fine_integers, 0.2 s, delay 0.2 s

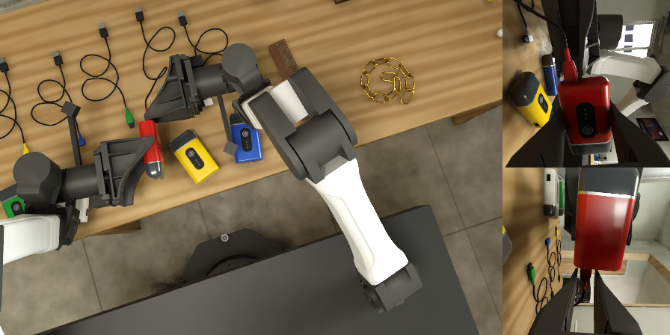R 467 -8 876, 9 100 3, 4 -3 100, 21. L 419 7 890, -12 -99 -5, 3 -5 100, 54. Camera 229 -124 1670, 12 -3 -99, -31 -95 -1
46695,-759,87641,1457,21667,22312,2136,41868,680,89002,16195,-698,-1230,5445

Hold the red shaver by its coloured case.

46776,-754,87843,1327,21513,22292,3180,41871,699,88964,16203,-672,-1223,4445
